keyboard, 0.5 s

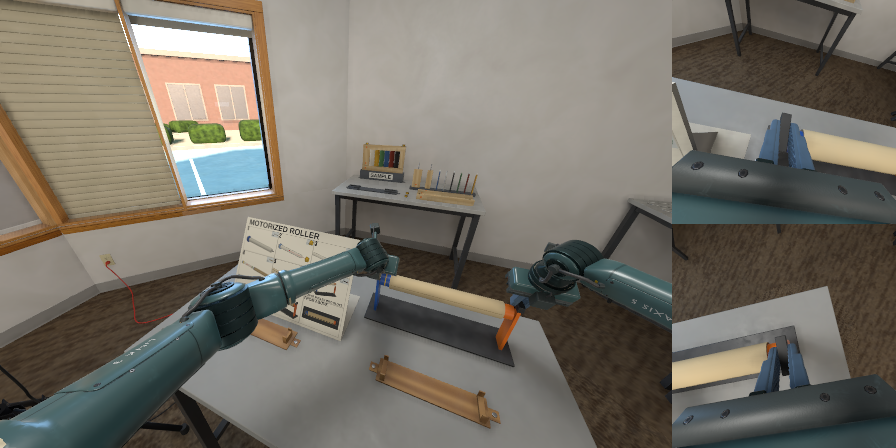R 467 435 417, 17 91 39, 92 -1 -39, 13. L 137 430 554, 29 68 68, 92 0 -39, 13. Base. Camera 608, 0 45 89, 100 0 0

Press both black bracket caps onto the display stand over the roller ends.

R> x13 L> d1 f3 w1 x12
